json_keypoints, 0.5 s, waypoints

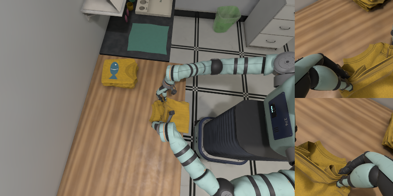R 616 -71 76, -42 34 -84, 90 0 -44, 0, tips 11 40 104, 19 47 106, 2 49 105. L 618 63 76, -42 -34 -84, -90 0 44, 0, tips 12 -36 105, 18 -48 107, 3 -49 105. Base. Camera 674 240 901, 5 -35 -93, -99 -13 0
{"right": {"points": [666.4, -111.7, 176.9, 607.5, -70.7, 80.2, 625.4, -70.7, 71.4], "thumb": [10.8, 39.7, 104.3], "index": [19.2, 47.5, 106.1], "middle": [2.4, 49.0, 105.1]}, "left": {"points": [668.4, 104.1, 177.4, 609.3, 63.1, 80.9, 627.2, 63.0, 72.0], "thumb": [11.7, -36.0, 105.3], "index": [18.0, -47.6, 106.6], "middle": [2.7, -48.7, 104.5]}, "base": [0.0, 0.0, 0.000]}

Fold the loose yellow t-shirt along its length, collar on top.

{"right": {"points": [699.0, -111.6, 148.3, 633.3, -70.8, 56.0, 650.6, -70.8, 45.9], "thumb": [19.9, 79.9, 78.0], "index": [15.1, 19.4, 90.2], "middle": [4.1, 35.8, 98.6]}, "left": {"points": [700.6, 103.7, 149.1, 635.2, 63.1, 56.5, 652.5, 62.9, 46.5], "thumb": [20.1, -81.0, 76.4], "index": [15.3, -16.7, 88.6], "middle": [4.3, -36.3, 97.9]}, "base": [0.0, -0.1, 0.000]}
